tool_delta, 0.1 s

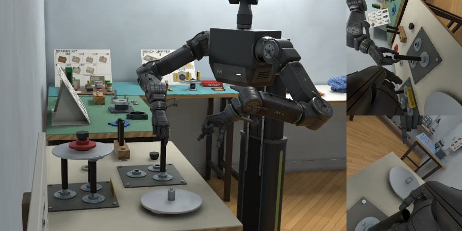R -25 496 1801, 0 100 -1, 21 -1 -98, 13, tips 13 22 105, 16 58 105, 5 38 58, -8 35 52, -18 34 47. L 132 448 1637, -46 82 -35, 60 0 -80, 61, tips 13 11 103, 13 -89 104, 5 -37 63, -8 -34 56, -18 -33 50. Base. Camera 649, 0 21 98, 100 -2 0

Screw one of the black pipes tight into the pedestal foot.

R500500500500500500492t488506500i511494500r500500499l500500500 L500500500500500500501t500500500i500500500m500500500r499500500l500500500 B500500500
